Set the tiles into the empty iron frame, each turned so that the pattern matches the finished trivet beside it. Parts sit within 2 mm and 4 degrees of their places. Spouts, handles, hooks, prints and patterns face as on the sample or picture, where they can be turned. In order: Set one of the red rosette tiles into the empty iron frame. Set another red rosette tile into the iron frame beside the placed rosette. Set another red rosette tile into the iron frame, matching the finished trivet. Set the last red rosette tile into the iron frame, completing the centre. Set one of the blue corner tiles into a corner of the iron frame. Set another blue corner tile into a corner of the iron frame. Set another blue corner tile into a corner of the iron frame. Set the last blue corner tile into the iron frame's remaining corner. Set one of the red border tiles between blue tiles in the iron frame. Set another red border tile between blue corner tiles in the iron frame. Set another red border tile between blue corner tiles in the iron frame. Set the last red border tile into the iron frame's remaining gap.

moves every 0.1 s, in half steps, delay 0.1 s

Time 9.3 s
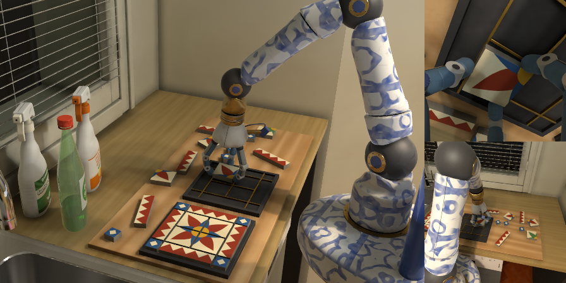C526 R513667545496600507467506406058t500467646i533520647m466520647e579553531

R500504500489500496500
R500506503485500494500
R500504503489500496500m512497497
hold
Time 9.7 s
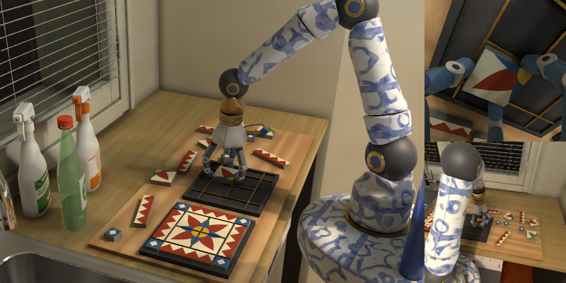C526 R513668544499600501467500406058t500467646i533520647m466520647e578555534

hold
hold
R500500503t500502499i492498498m509498498
Rt500501500i497499500m503499500
Rt500499500i501500500m499500500
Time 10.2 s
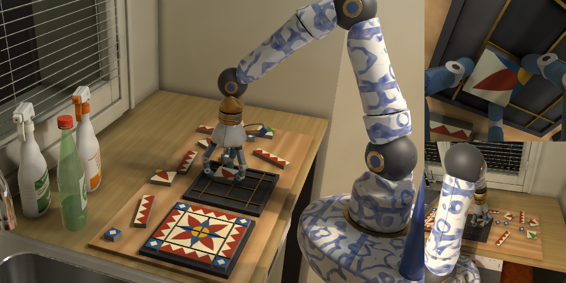C526 R513668545499600499467499406058t500467646i534520647m466520646e578555535

Rt500498500i501501500
Rt500498500i501501500m498501500
Rt500497500i501501500m498502500
Rt500493500i504503500m495503500
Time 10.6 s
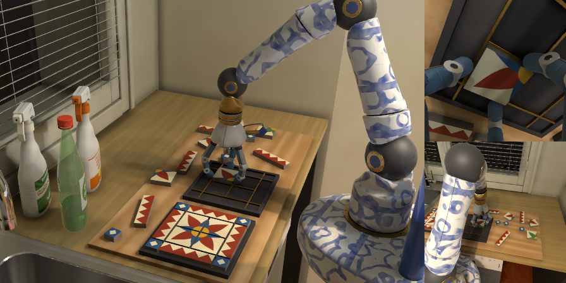C526 R513668545499600499467499406062t500465646i536521647m464521647e578555535

Rt500492501
Ri503502500m497501500
R500492500t500496500i500500499m500499500
R500482500m501499500
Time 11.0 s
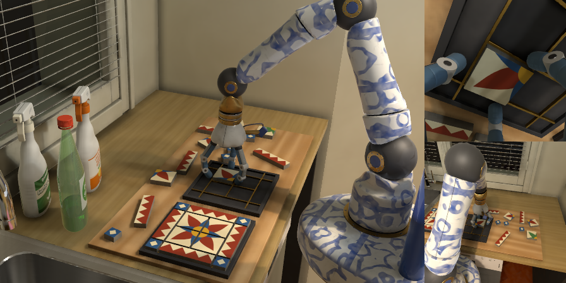C526 R513667545499600499467499406073t500457647i539523647m461523647e578555535

R502474509499504498500i499499500
R503470523500510497500
R504470550500520500500
R507472576500530500500
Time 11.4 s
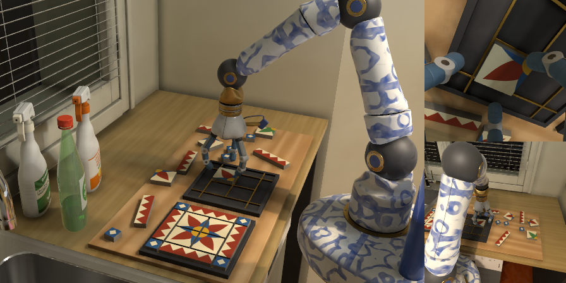C526 R514661550500600499460499408072t500456646i538522647m461522647e580554534

R511480604500540500500
R513492620500548500500
R514500627502552499500
R514502630502552499500
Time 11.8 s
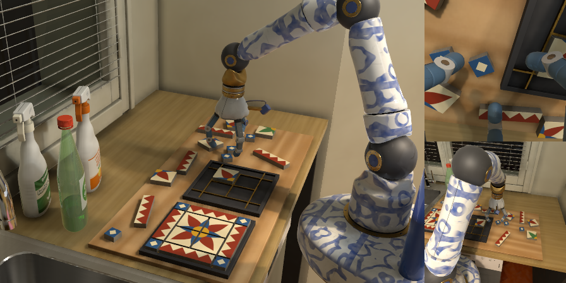C526 R516659570500600498436499423072t500456646i538522647m461522647e581556539

R514500630503552500500
R514500630503552500500
R514502630503552500500
R514508630500552500500
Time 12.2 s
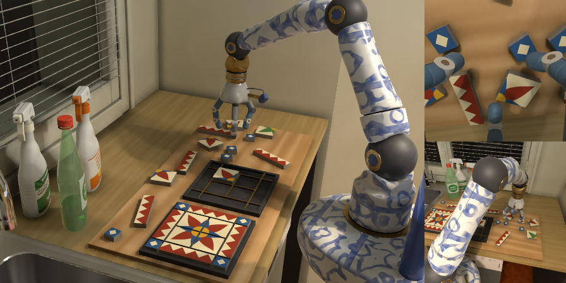C526 R519659601500600499410499457072t500456646i538522647m461522647e577565554

R512514621500548500500
R509520605503542500500
R507522579503532500500
R504524553503522500500
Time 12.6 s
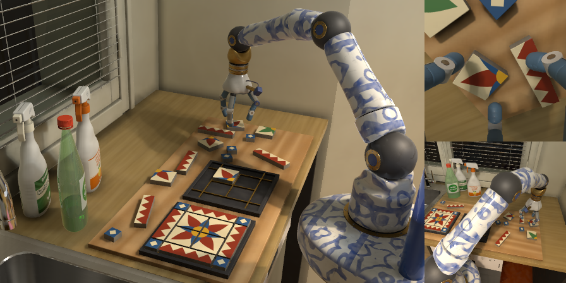C526 R521663623500600498401500487072t500456646i538522647m461522647e573578565

R501518527503512500500
R499506508
hold
R500498500
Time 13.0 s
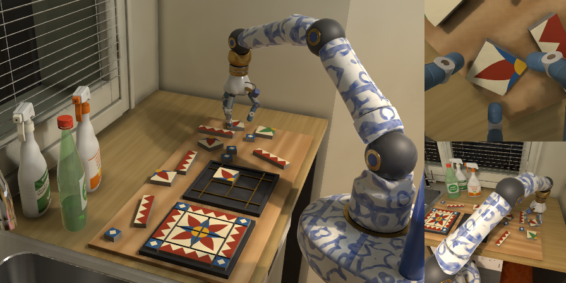C526 R521665627500600499400500492072t500456646i538522647m461522647e572581567

hold
R500506500
R499514498
R497520500
R498520501t500501500i498499500m502499500
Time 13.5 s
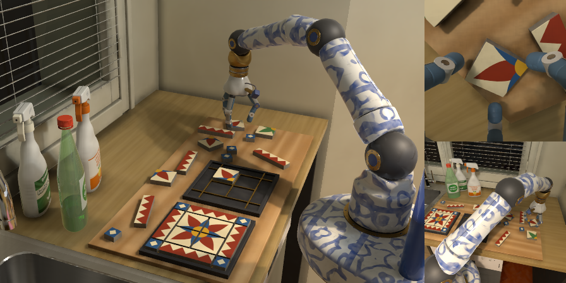C526 R521667627500600499400500492072t500456646i538522647m461522647e571581568

R500514500t500505500i495497500m505498500
R502508499
R500504500t500505500i495497500m505498500
Rt500505500i499500500m501500500
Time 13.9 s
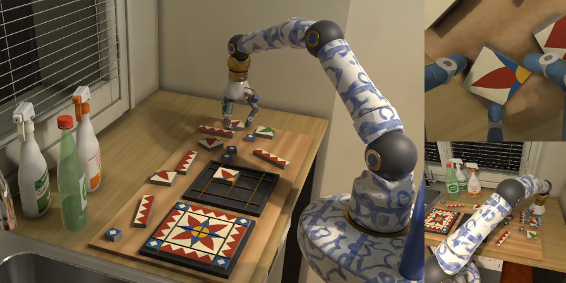C526 R521670627500600499400500492064t500460646i535520647m465520647e571582568

Rt500505500
Rt500505500
Rt500501500
R500500500500502500500t500502500i494497499m505497499
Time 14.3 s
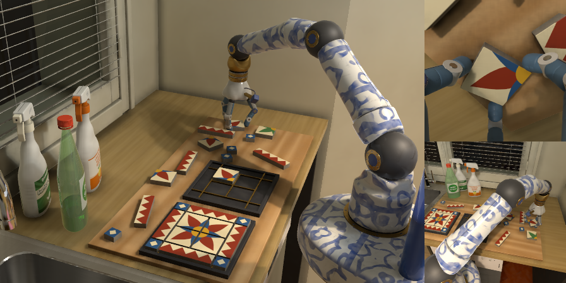C526 R521670627500600499400500492061t500465647i535520647m465521647e571582568

Rt500505499i490494498m510494498
Rt500506498i490494497
hold
Rm509496498
Ri491496498
hold
R500490500
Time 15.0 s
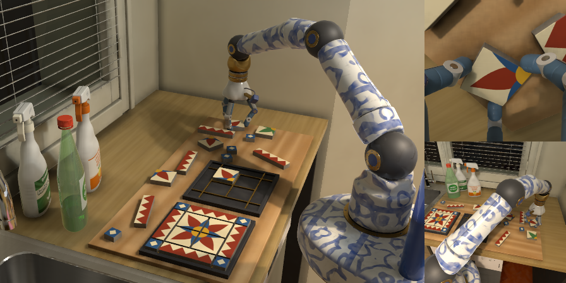C526 R521670627500600499400500493058t500465646i534518646m466519647e571582568

R502478499
R501468489
R501460476500502500500
R502456448502506499500
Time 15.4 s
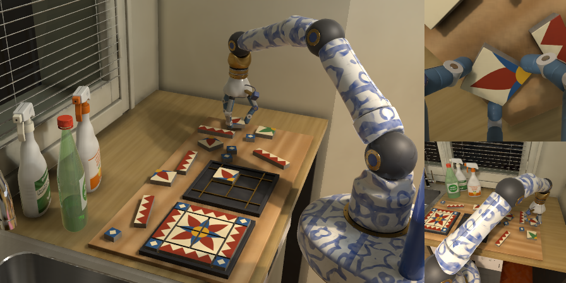C526 R521665626500600500400500493058t500465646i534518646m466519647e572578565

R505456419503512498500
R507468390503516498500
R507486371502518496500
R510498362502518496500
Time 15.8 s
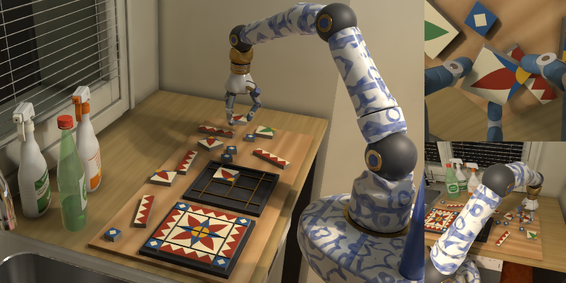C526 R522658607501600502400501502058t500465646i534518646m466519647e576563550

R509500360502518496500
R509498360500518497500
R507498359499518496500
R507502359501520494500
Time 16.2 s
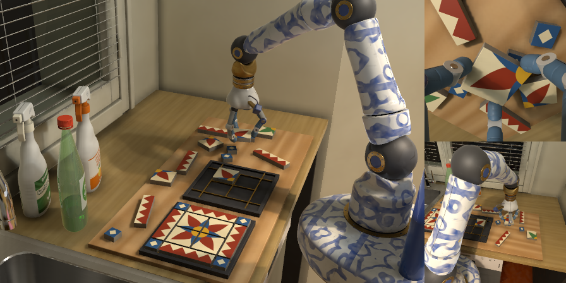C526 R524658578504600504401503515058t500465646i534518646m466519647e580553532

R509506360501520494500
R507510371499518496500m510497498
R507514387499514496500
R506518414500510497500
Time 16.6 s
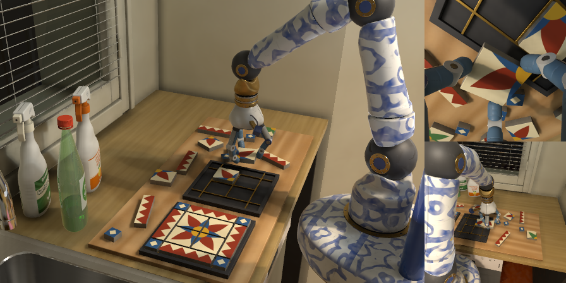C526 R527659550508600505404506528058t500465646i534519646m466519647e583549520

R504520441499508498500
R501514469
hold
R499500498
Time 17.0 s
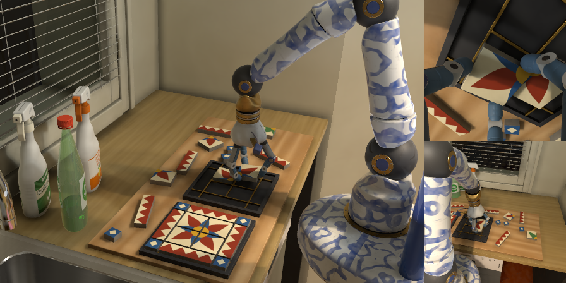C526 R528663539509599505406507533058t500465646i534519647m466520647e583549519

hold
hold
R500504500500502500500
R502512499
R502518499
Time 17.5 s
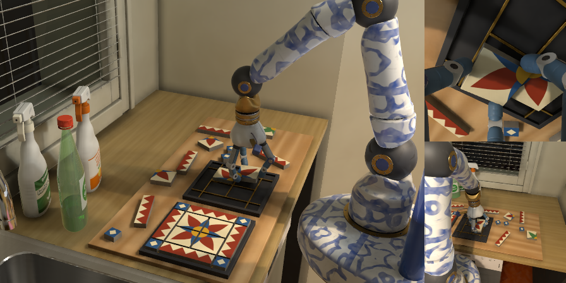C526 R528664539509599505406507533058t500465646i534519647m466520647e582549519

R500518500i490497498
R497512500500500503500
R496506498499500506500
R499504498496502511500
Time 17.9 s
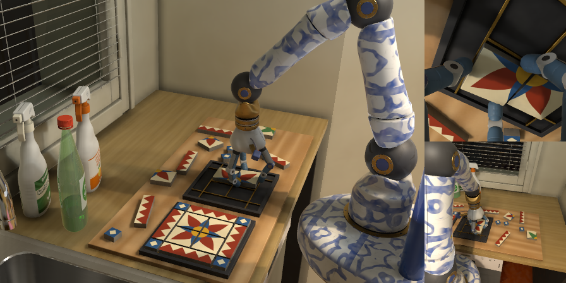C526 R527667539508600505406506533058t500465646i534519646m466520647e581550520

R503506500494502515500
R502504503496500511500
hold
R501500502498500501500
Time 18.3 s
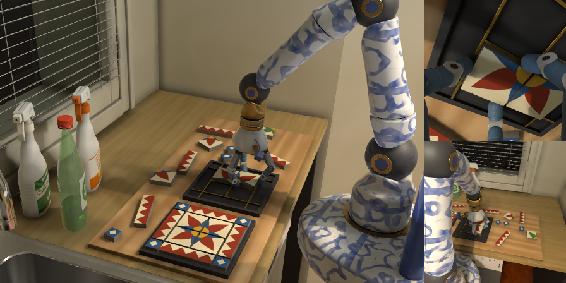C526 R527668539500600502406500534059t500466646i534519647m466520647e584549519

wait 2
R500500500
hold
Rt500503500i494498499m505497499
Rt500501500i499500500m501500500
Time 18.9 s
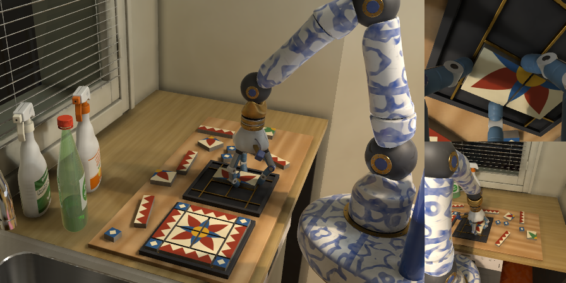C526 R527668539499600501406499534059t500466646i534519647m466520647e584549519

R503500500t500499500i501500500m499500500
Rt500498500i501501500m499501500
Rt500498500i502501500m498501500
R500500500t500497500i502502500m498502500
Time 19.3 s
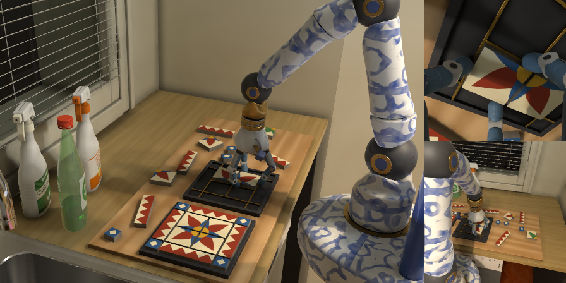C526 R528668539500600501406499534062t500464646i536520647m465521647e584549519

Rt500493500i504503500m496503500
Rt500493500i502502500m497502500
Rm498500500
R500494500
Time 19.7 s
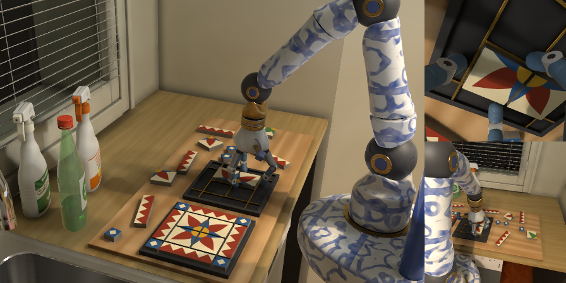C526 R528668539500600501406499534072t500457646i538522647m462523647e584549519

R500486500
R498478504
R493470513500504500500
R485468532500510500500
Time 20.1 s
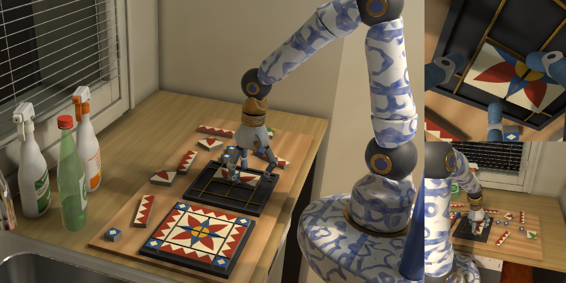C526 R527664540500600501406499535072t500456646i538522647m461522647e586548518

R476472553500514500500
R466480576500520500500
R458490592500524500500
R453498601500526500500e456528563
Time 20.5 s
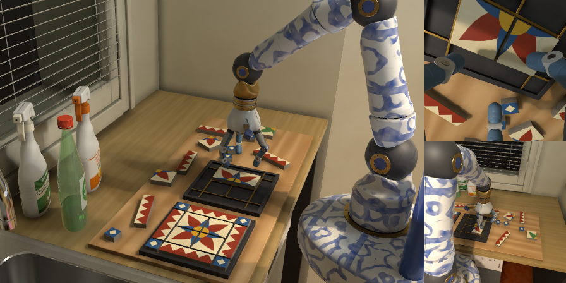C526 R520659555500600500412500547072t500456646i538522647m461522647e581551525

R451500603500528500500e456534566
R453502604500528500500
R453506601501528502500
R455512597501526502500
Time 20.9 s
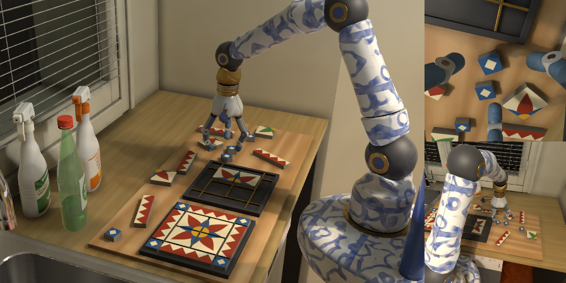C526 R510660576501600499423501564072t500456646i538522647m461522647e571559539

R459516586501524502500
R468522569501518502500
R477524549501512502500
R487518528503508500500
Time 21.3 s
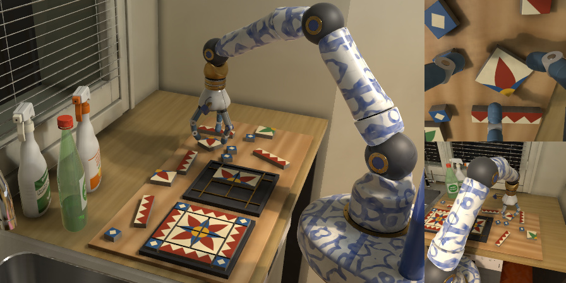C526 R503663590501600499432501574072t500456646i538522647m461522647e564567547

hold
R498502501
R500500500501500502500
hold
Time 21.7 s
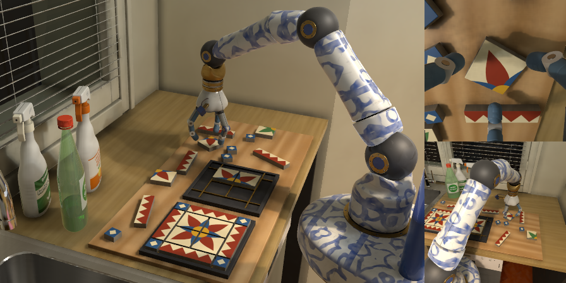C526 R502665593501600500434500575072t500456646i538522647m461522647e562570549

hold
hold
R499508498
R500516497
R502520499
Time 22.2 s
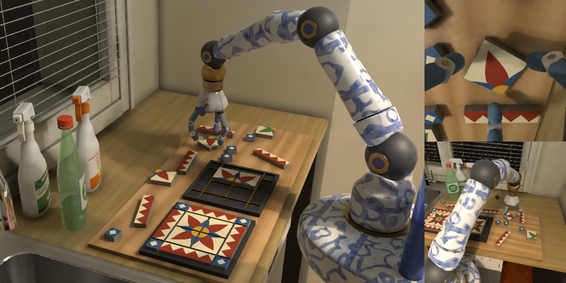C526 R502666593500600500434500575072t500456646i538522647m461522647e562570549

R500518500t500502501i497499500m503499500
R500514500t500505501i495497500m505498500
R500510500
Rt500505500i495497500m504497500
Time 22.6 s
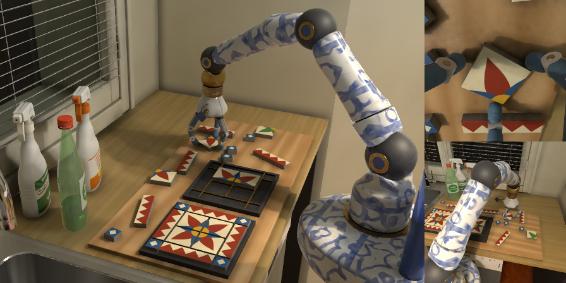C526 R502670593500600500434500575066t500459647i536521647m464521647e561571549

Rt500506500i499500500m501499500
Rt500506500
Rt500506500m500501500
Rt500502499i495497499m505498499
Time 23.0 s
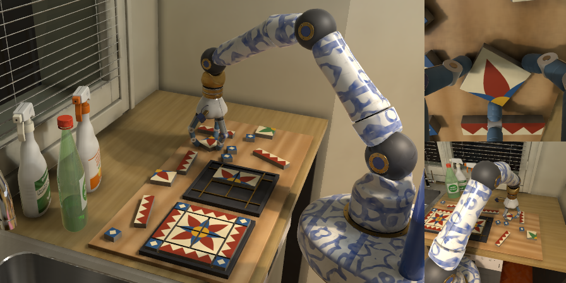C526 R502670593500600500434500575061t500465647i535520647m465520647e561571550

Rt500504498i489494497m510495498
Rt500504498i488493497m511494497
Ri489495497
Rt500505499i490496498m510496498
Rm510497498
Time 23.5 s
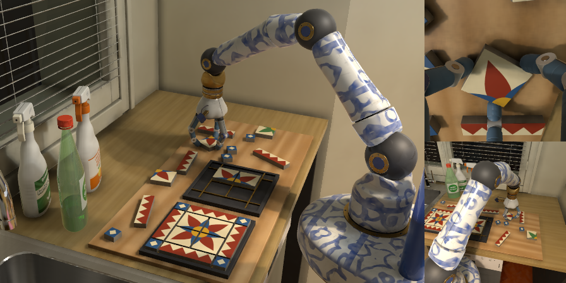C526 R502670593500600500434500575057t500467646i533518647m466519646e561571550

hold
R500496500
R500486500
R500476497
R501466489498504501500
R501460476498512501500i489497498
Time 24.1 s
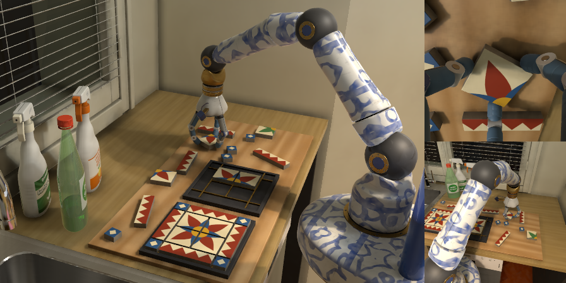C526 R502667592500600500435500576057t500467646i534518647m466519646e562569548

R505456452497524500500
R507460425497536500500
R508476401496546501500
R510492387496554501500
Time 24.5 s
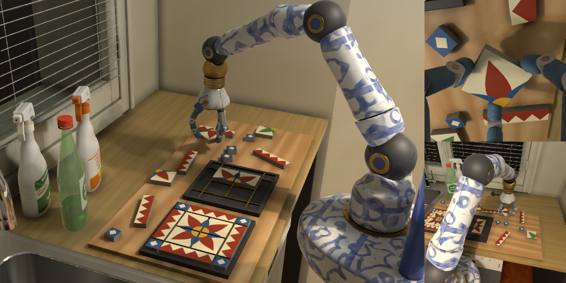C526 R503659580499600499451501587057t500467646i533519647m466519646e566561538

R511498382494558502500
R512498380494558502500
R512502380494558502500
R511506382494556502500
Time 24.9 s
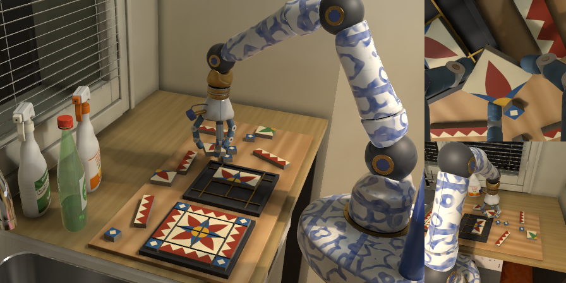C526 R506658555497600497491503600057t500467646i533519647m466519646e572554525

R509510393495552504500
R509514409495544504500t500504499i489497498m510498498
R508518433497532502500
R505518455498522501500
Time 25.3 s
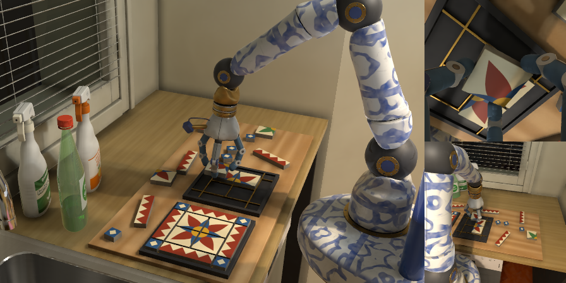C526 R508661534493600496526505596057t500467646i533519647m466519646e576551517

R503512478498512501500
Ri489498497
Rt500503499
hold
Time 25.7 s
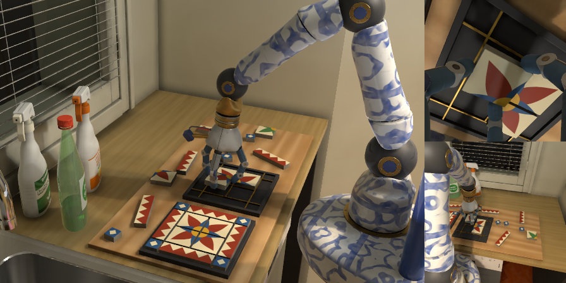C526 R508663530492600496533506594057t500467646i533519647m466520646e576551516

hold
R500506500
R499514498
R497516500
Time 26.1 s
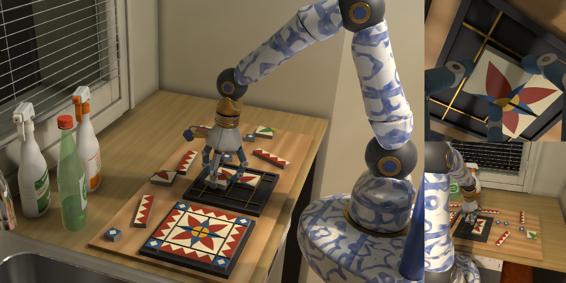C526 R508664530492600496533506594057t500467646i533520646m466520646e575551516

R500516500
R504510502502500499500
R504504502503500495500
R501504502506500488500
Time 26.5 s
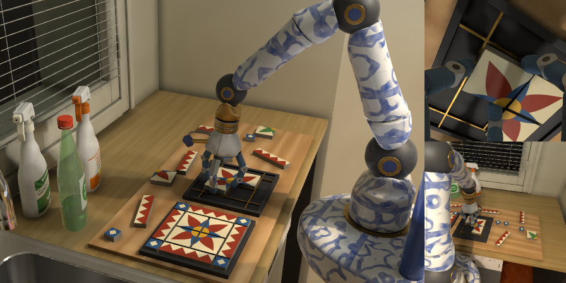C526 R508667530493600497533506594057t500467646i533520646m466519646e573552517

R497504500506502485500m511498498
R497502500505502491500
R500500500
hold
